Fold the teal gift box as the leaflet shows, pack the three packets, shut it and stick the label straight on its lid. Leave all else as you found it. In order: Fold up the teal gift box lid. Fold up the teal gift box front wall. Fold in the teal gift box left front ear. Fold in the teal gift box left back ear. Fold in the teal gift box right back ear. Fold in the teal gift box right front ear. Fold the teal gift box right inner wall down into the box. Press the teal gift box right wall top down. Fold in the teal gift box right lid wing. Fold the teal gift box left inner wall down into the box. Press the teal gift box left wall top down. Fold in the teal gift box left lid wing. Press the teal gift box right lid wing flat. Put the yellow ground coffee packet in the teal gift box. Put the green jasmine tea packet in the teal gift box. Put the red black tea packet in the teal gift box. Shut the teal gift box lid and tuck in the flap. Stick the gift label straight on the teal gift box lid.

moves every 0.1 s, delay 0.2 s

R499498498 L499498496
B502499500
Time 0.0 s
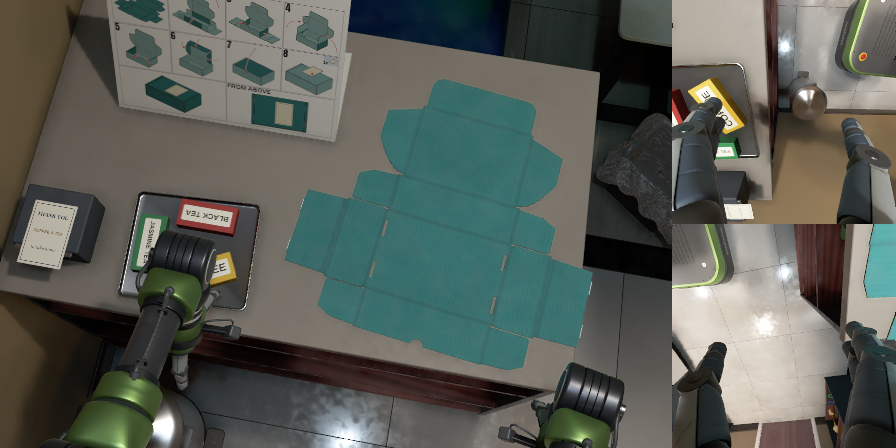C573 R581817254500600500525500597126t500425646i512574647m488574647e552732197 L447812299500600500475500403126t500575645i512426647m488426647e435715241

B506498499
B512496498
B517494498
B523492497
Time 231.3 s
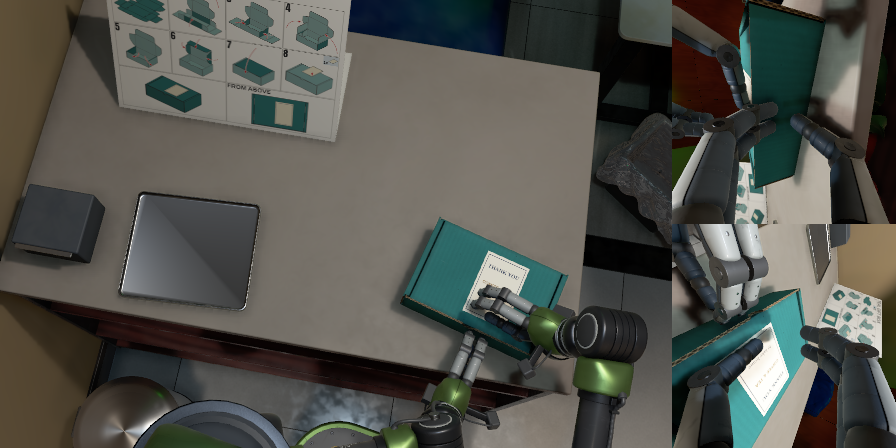C573 R565812311428555543458417535042t500467647i512526646m488526646e582781210 L559830297541537583484593467018t500518646i512483647m488482647e455779241

R533463485 L472479488
R539465482504502499500 L468475494m500499500
R540468480507504498500 L467474496
R536475481508505498500 L467473496
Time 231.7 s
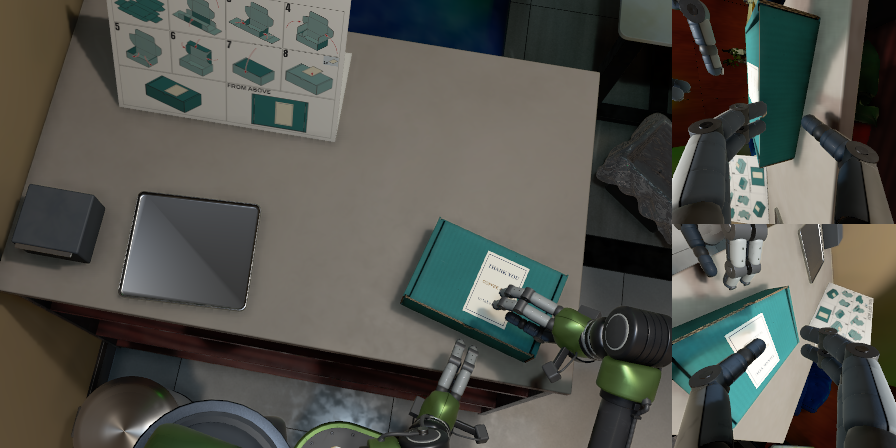C573 R573802308428555543458417535037t500471646i512526646m488526646e582781211 L553826292541537583484593467039t500529646i512473647m488472646e449777241

R529482485506505498500 L468474496
R518490491504503499500 L473478497
L480484498
L489491499
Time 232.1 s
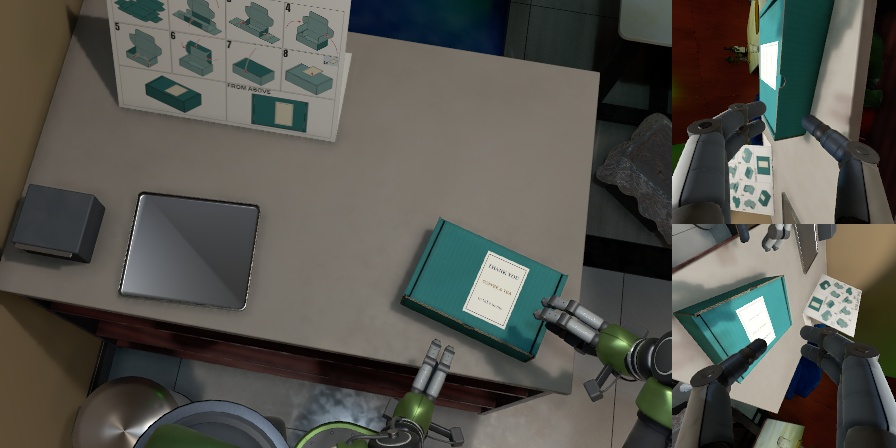C573 R585793302432552551458415531036t500472646i512526646m488526646e581781208 L542818291541537583484593467040t500529645i512472647m488472647e437772240

hold
R500500499
L500499499
hold
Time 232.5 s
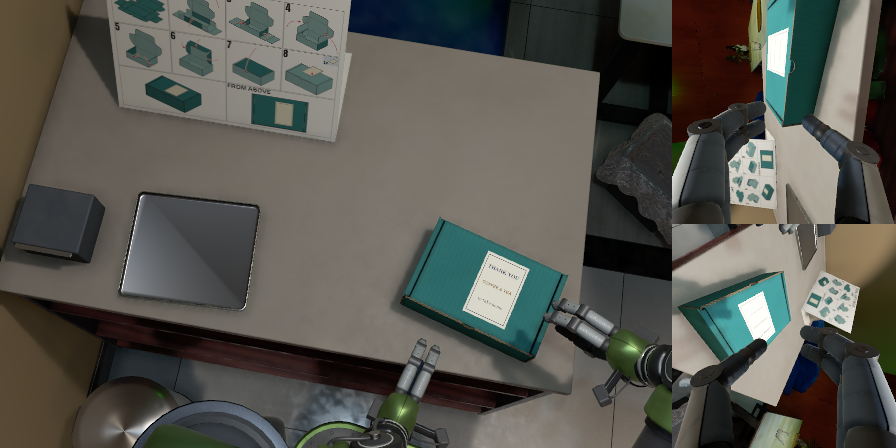C573 R588792302433552553458414530036t500472646i512526646m488526646e581781207 L537814290541537583484593467040t500529645i512472647m488472647e432770239

hold
hold
hold
R499499500 L499500499
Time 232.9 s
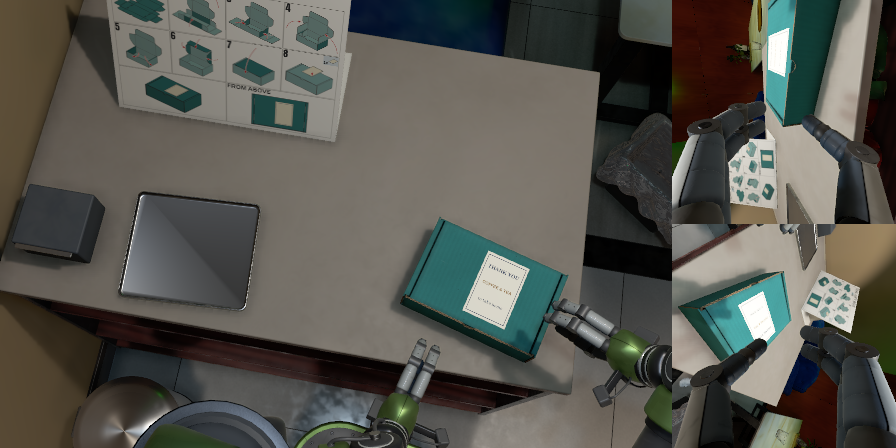C573 R588792302433552553458414530036t500472646i512526646m488526646e581781207 L537813290541537584484593467040t500529645i512472647m488472647e432770239

hold
hold
hold
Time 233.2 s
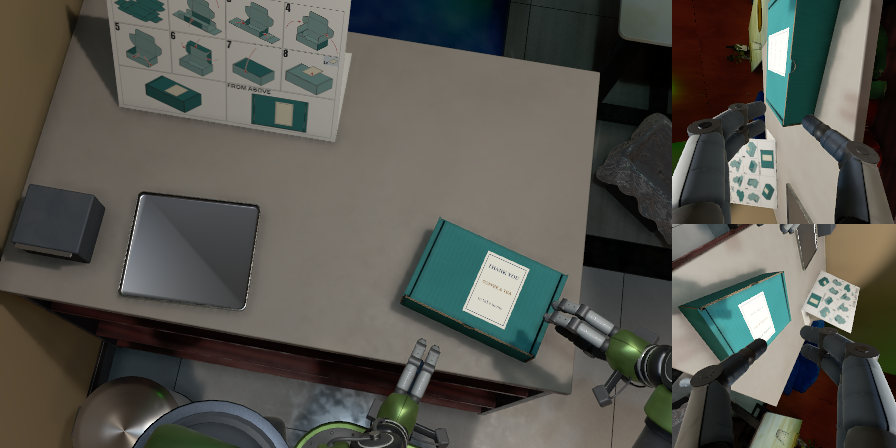C573 R587792302433552553458414530036t500472646i512526646m488526646e581781207 L537813290541537584484593467040t500529645i512472647m488472647e432770239

L500499499
done
